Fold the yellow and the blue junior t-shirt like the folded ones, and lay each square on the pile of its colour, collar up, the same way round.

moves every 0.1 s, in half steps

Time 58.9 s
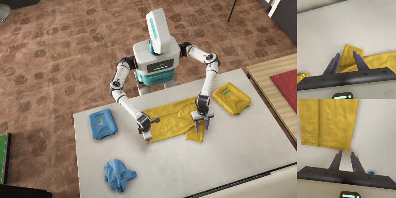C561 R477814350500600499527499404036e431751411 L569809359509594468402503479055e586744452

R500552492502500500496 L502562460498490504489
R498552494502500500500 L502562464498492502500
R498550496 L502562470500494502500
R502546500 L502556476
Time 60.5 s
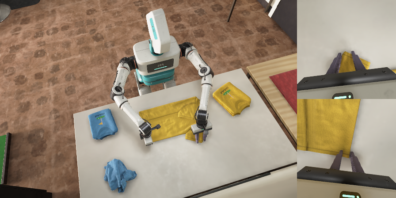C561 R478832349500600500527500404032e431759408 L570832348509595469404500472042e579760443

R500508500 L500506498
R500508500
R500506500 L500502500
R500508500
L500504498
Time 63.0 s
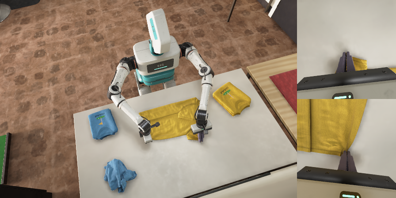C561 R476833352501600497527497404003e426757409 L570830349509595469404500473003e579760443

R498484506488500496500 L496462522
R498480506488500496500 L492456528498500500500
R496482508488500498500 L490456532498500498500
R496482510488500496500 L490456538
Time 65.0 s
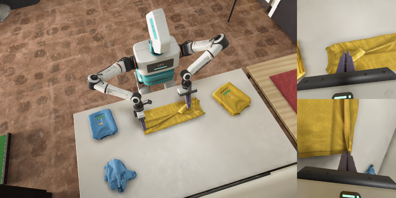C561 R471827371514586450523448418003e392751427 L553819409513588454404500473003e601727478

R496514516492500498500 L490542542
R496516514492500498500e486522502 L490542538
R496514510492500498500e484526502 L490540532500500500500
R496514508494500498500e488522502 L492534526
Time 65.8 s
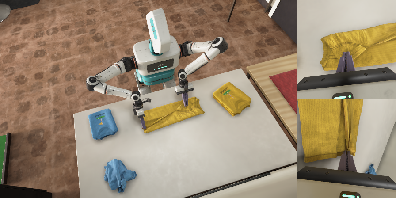C561 R470831375515582444522442421003e388757428 L551830419514587452404500473003e599728473

hold
hold
L502496496
L504488488
L508474474
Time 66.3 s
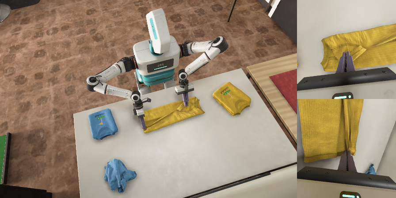C561 R470831375515582444522442421003e388757428 L551828417514587453404500473003e599728474

L510460462498500500500
L514452452e502490518
L516450446496500498500
L518452442
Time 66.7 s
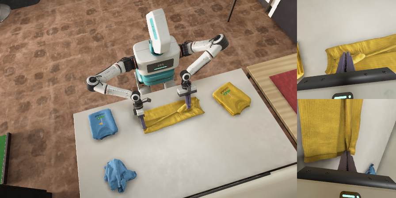C561 R470831375515582444522442421003e388757428 L554818406514586451404500473003e600726477

L518454440
L518458438498500500500
L518460436496500498500
L520464434496500498500e490502486
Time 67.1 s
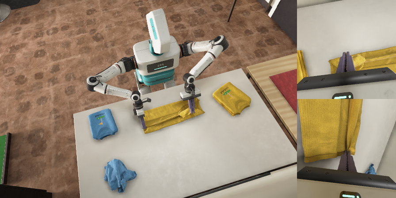C561 R470831375515582444522442421003e388757428 L558809392515585450404501473003e600727476

L520466432496500500500e490502484
L518472438496500500500
L516478446
L512484462496500498500
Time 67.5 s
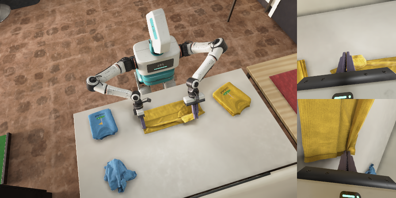C561 R470831375515582444522442421003e388757427 L562803379515585449404500473003e598729472

L506492478
L500500494
L498508508498500500500
L496518522496500500500
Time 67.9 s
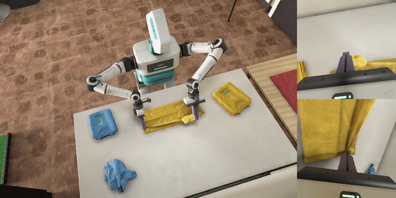C561 R470831375515582444522442421003e388757428 L562804379515583447404500473003e597729471

L492526534
L488534540496500498500
L486540544e510504508
L486540548496500498500e518516504
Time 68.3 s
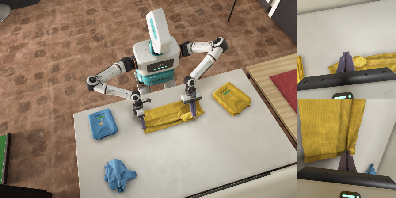C561 R470831375515582444522442421003e388757428 L559811388516582444404500473003e599729473

L486540546496500498500
L488542546496500500500
L488542546496500498500
L486542544496500498500
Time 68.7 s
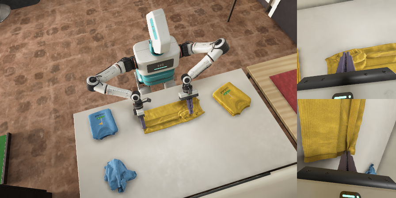C561 R470831375515582444522442421003e388757428 L556820398517579441404500473003e602731473

L486542542496500498500
L488540540
L492532534498500500500e492506486
L494524524498500500500
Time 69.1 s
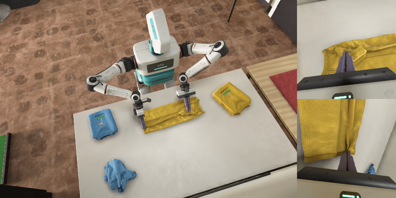C561 R470831375515582444522442421003e388757428 L554828406517577439404500473003e601733470

L496514514
L498508506
L498504504500500498500
L500502502
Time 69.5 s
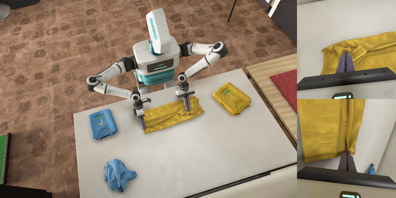C561 R470831375515582444522442421003e388757428 L554829408518577438404501473003e600734469

hold
hold
L502496496502500502500
L502486492
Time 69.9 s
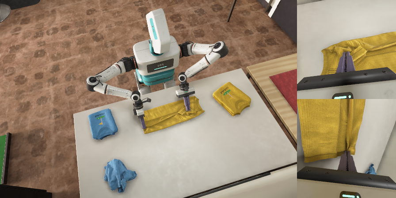C561 R470831375515582444522442421003e388757428 L554829407517577439404500473003e600734469

L504470482504500500500
L508456474504500500500
L510448466506500502500e506480528
L512444460506500504500e502482524
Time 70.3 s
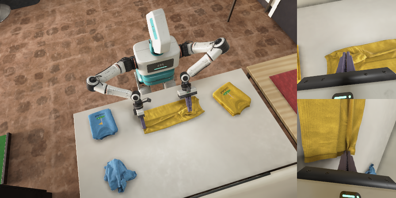C561 R470831375515582444522442421003e388757428 L556819401517580442404500473003e601730474

L514446454506500502500
L516450452508500502500
L518450448510500502500
L518452444510500504500
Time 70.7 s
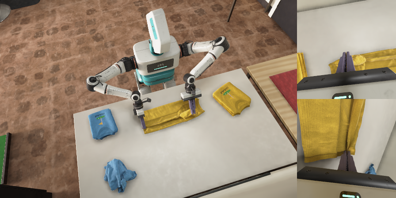C561 R470831375515582444522442421003e388757428 L559807390515584448404500473003e601729475

L518458442510500504500
L518466440510500502500
L520480438510500502500
L520494436510500502500
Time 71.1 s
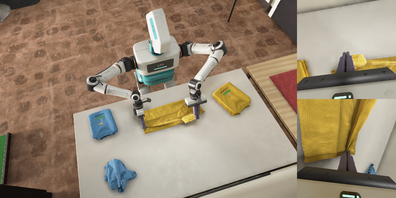C561 R470831375515582444522442421003e388757427 L563801377513589456404500473003e598732469

L522508436508500502500
L520516438508500502500
L520524442506500502500
L518526450506500502500
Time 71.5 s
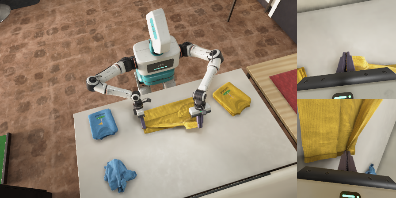C561 R470831375515582444522442421003e388757427 L567806364511592463404500473003e592740458

L512522464
L508514478502500500500
L506506490
hold
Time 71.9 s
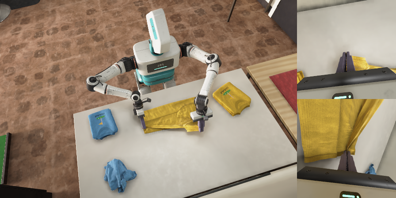C561 R470831375516582444522442421003e388757428 L568809359510593464404500473003e589744453

hold
hold
hold
L498500506498500500500
L496500514496500498500e508484514
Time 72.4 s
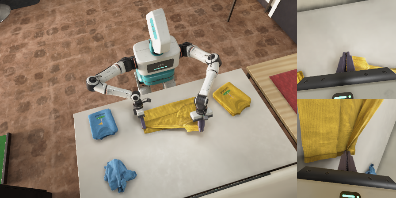C561 R470831375516582444522442421003e388757428 L568809360510593464404500473003e590744454

L494500524494500498500e512476522
L488502536494500498500e522476530
L486504546492500498500
L484506552490500496500
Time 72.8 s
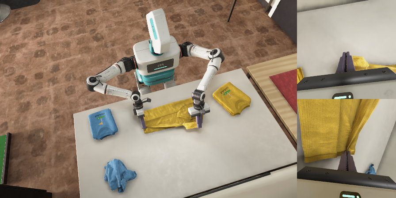C561 R470831375515582444522442421003e388757428 L566809367512590458404500473003e594738460

L482508552488500496500
L482510552490500498500
L484512552492500498500
L484514550492500498500
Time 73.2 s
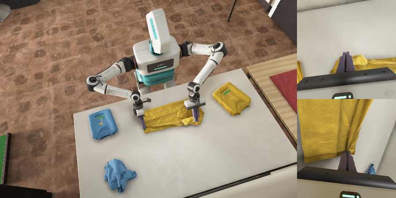C561 R470831375515582444522442421003e388757428 L562811379514586450404500473003e599733468

L484520550492500498500
L484524550492500496500
L486526550494500496500
L486526548494498498500e514510504
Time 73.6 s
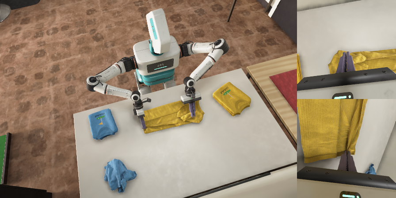C561 R470831375515582444522442421003e388757428 L559816390516582445404500473003e601731473

L486528546494498498500
L486530544494500498500
L486530544494500498500
L486532544496500498500
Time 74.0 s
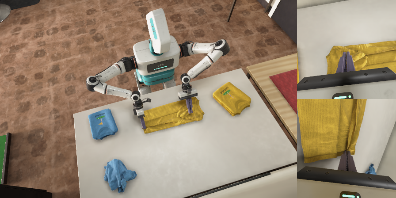C561 R470831375515582444522442421003e388757428 L556822400517578440404500473003e603733472

L488530538496500498500
L490526532
L492520522
L496512514500500500500
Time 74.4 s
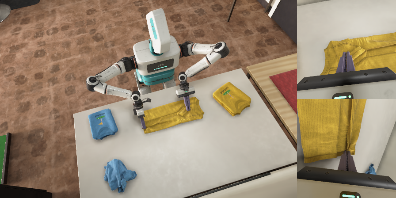C561 R470831375515582444522442421003e388757428 L554828407518577439404500472003e602735469

L498506506
hold
L500500500
hold
R500500500500500500511 L500500500498500500513
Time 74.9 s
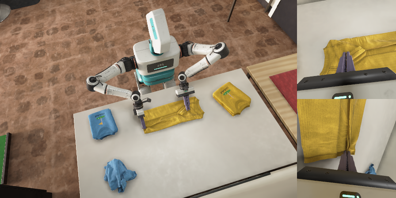C561 R470831375515582444522442421003e388757428 L553828408518577439404500473003e602735469

R498496502498498500500
R498490504498498498521 L500500500500500500527
R498488506
R498488508502500500523 L500498502500500500505
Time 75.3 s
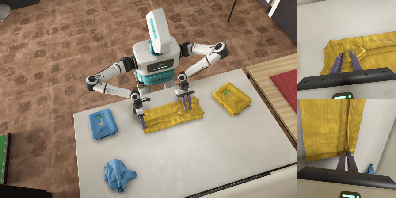C561 R470830376517581444522441422019e387757429 L553828408517577438404500473030e602736469

R496492512504500502500 L500494504502500500500e496490506
R496494514504500502500 L498492506504500500500e496486510
R496496512504500502500 L496494506
R496500510 L498494506502500500500
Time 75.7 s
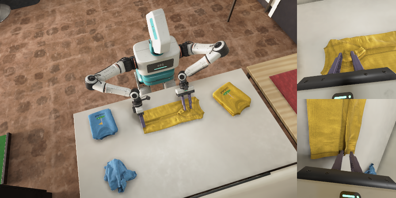C561 R469828378516583446523444420026e386756430 L553827410517578439404500473035e601734470

R496498514504500500500 L498490508502500502500
R494496522506500502503 L496486510504500502504
R492490526506498504500 L498482510506500502500
R492482526508496504505 L498476508506500502500
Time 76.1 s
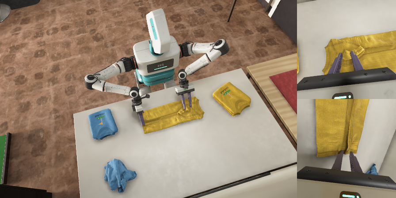C561 R468827383515585449525447419026e385756431 L553824411517580442404500473035e602732473

R494464526510492508500 L496468502506498502500
R498450524510488510507 L494462494508496504500
R500460518508482512500e504474508 L488458486510494508500e494482512
R502476512504476512500 L482458478510494508500
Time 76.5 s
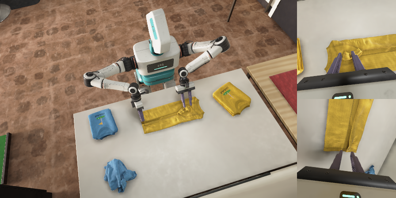C561 R467818388513589457536455418033e385752433 L551816410515584447405498470039e602729477

R504486508502472512500 L480468476510494506500
R506492504500468512500 L482480476508494506500
R508494504498466512500 L482490476506494504500
R508494506498466510500 L482494476506496502500
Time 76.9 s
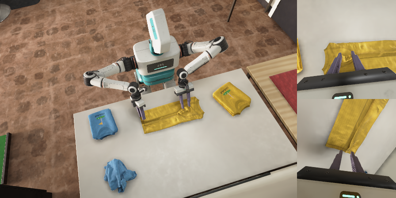C561 R468816389515591460558460429033e385751434 L547811405514587454406497465039e598728473

R508494506498466510500 L484496476506496502500
R510494506498468512503 L484498476506496502500
R512494506498466512500e510488498 L482498476506494502500
R512496506498466512500 L482496476506494502500
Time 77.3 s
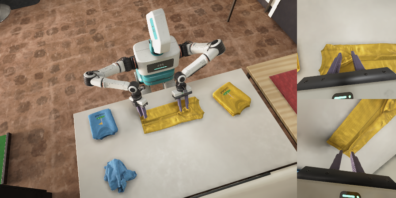C561 R470815391517591463578465448033e386750433 L543810400514590459408497462039e593728468

R512496506498466512500 L482496476504496502500
R516496506500466510500 L484498474504496502500
R516496506500466510500 L482498474506496502500
R516496506498466512500 L482498472506496502500
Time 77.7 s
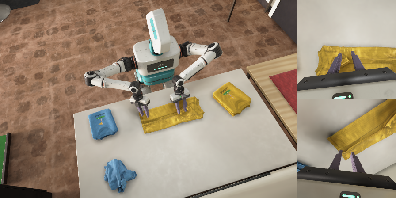C561 R474814392518593467591472471036e388749432 L539809394515592464409498458039e588730463

R516498506498468512500 L482498472504494504500
R518498508498468512500 L482498472504494504500
R520498508498466510500 L482498472506496502500
R520498506498466510503e520486492 L480498472506496502500
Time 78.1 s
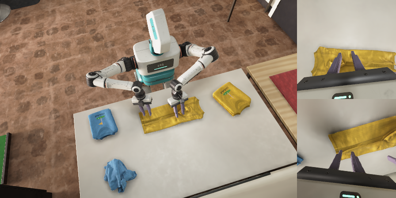C561 R478813393518594470598480496036e392747429 L535809388514594468411498455039e582732457

R522498506498466512500 L480500472506496502500
R522498508498466512500 L480500470504496502500
R522500508500466510500 L480500470504494502500
R524498508500466510500 L480498470504494502500
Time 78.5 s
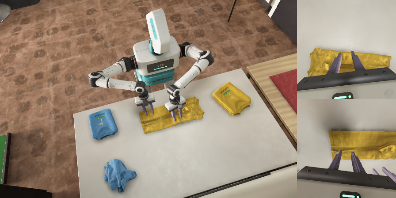C561 R482813395517595474597489522039e397745426 L530809382514595473413499451039e574736452

R526498508498466512500 L480498468506496502500
R526500508498468512500 L480500468506496502500
R524500506498472510500 L482502472504496502500
R520500506498474508500 L484500476502496502500
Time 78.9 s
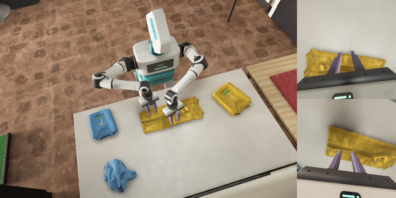C561 R488813397514596477589497545039e404743423 L526809375513597478415500448039e566740447

R516500506498482504500 L490498480
R510500504500490502500 L494500488502498500500
hold
R502500500500498500500 L498500498
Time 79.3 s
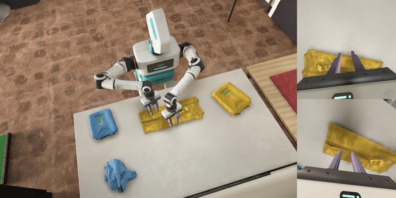C561 R490813397514597478585500553039e407743422 L524809372513597480416500446039e561743445

hold
hold
B500500499
B500500490
B500500474
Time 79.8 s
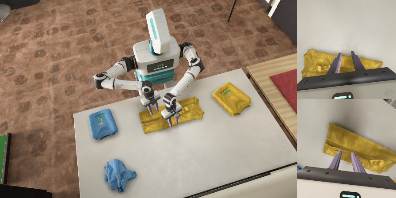C561 R489813397514597478585500553039e405743423 L523809372513597480415500447039e560743445

R496500500 B500500457
Re500492504 L496500500 B500500445
L496500500 B500500439
B500500441
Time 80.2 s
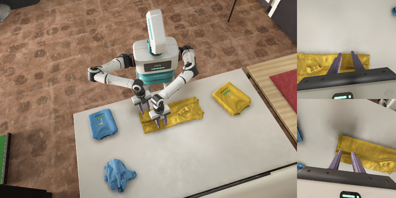C561 R471812400510596476592500539039e393742438 L500809369510597478408500461039e549743435

B500500449
B500500463
B500500481
L504500500
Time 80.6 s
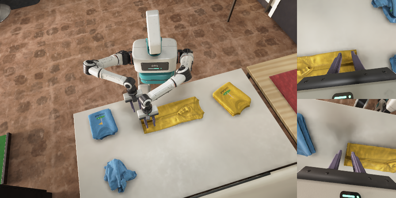C561 R458813403508596475596500528039e385742451 L483809370507597477404501473039e539743429

R502500498
hold
R500500500
hold
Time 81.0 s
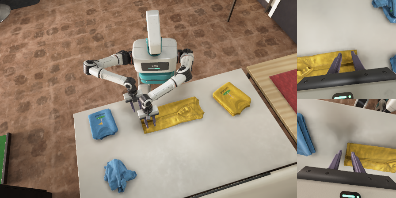C561 R459813403507597475596500528039e385742450 L484809369507597477404500472039e540743429

hold
R502502500 L496504500
R504506500 L488508500
R506512500 L478518498
R508518502502500500500 L472526496
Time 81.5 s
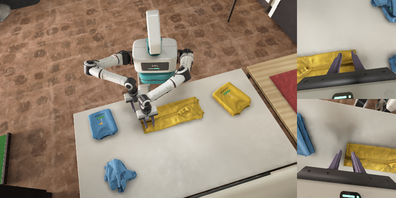C561 R459814403507597475596500528039e386742449 L481811369507597477404500472039e537744429

R510524500 L468532496502500500500
R512528498 L468536494
R510530500 L474540496
R508532500502502502500 L480540496500500502500
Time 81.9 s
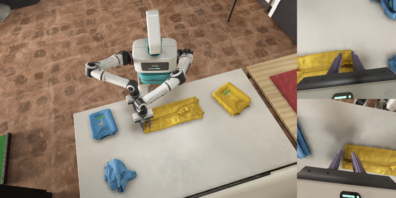C561 R462820403507597476596500528039e388744446 L475819369507597478404501472039e530750428

R506534496 L486538496
R506536496 L492540498502502502500
R504532496 L498538498
R502530496 L500534496502500500500
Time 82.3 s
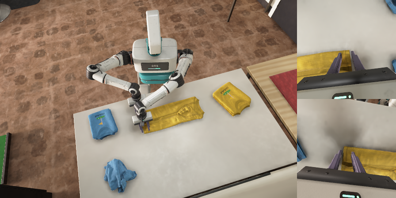C561 R463827402506597477596500527039e390747443 L473827368506598479404500473039e529755427

R500522496e502504496 L500522496
R500514498e502500498 L500514498
hold
hold
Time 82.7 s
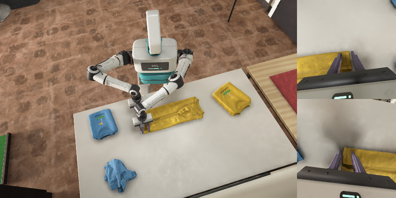C561 R463831401506597477596500527039e390747442 L473831367506598480404500473039e528758427

L500500500
hold
R500500500
R500504500 L500502500
R500506498 L500504498
R502506498
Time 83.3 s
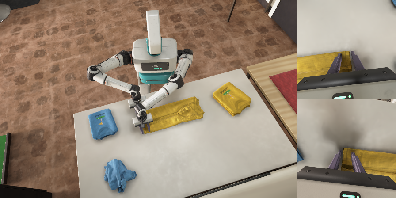C561 R463832401506597477596500527039e390748442 L473831367506598480404500473039e528758427

R502506498 L500504500
R500508498
R500508498 L500504500
R500508498 L500504498
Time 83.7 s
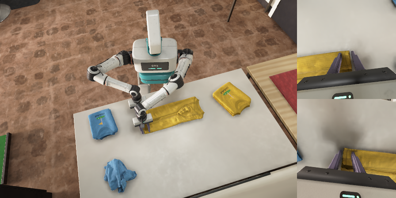C561 R463832401507597477596500527039e390748442 L473832367506598480404500473039e528758426

L500504498
L500504498
R498508500500500500495 L500504500500500500494
R500508500 L502504500
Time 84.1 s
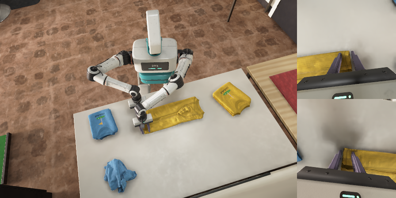C561 R463832401507597477596499527039e390748442 L473832367506598480404500473039e528758426

R504506500500500502488 L504502500500500500487
R506506502 L506502500
R504508502500500502487 L506504500500500502482
R502506502 L504504500
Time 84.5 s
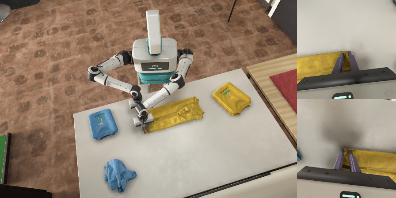C561 R465832401507597476596500527020e391748441 L474832367505598479404500473020e530758426

R502508502500500500493 L504504500502500500493
R504508502 L506504500
R504506502502500500495 L506506502500500500495
R506508502
